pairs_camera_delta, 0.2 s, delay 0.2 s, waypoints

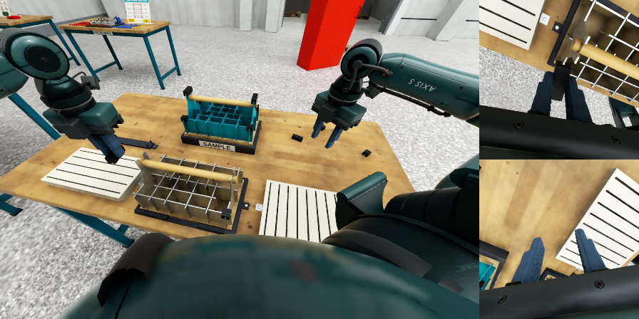R 244 -62 487, 0 67 74, 49 65 -59, 42. L -310 -19 406, 0 67 74, 100 2 -3, 17. Base. Head -26 48. Camera 508, 0 -67 -74

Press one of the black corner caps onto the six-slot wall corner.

R: position x=+84 y=+1 z=+50 rotation rx=+0.3 ry=+1.9 rz=+2.1 | L: position x=+28 y=-10 z=+38 rotation rx=+0.1 ry=+6.8 rz=+8.3 grip=-17 | base forward=+0 left=+0 turn_left=+0.0
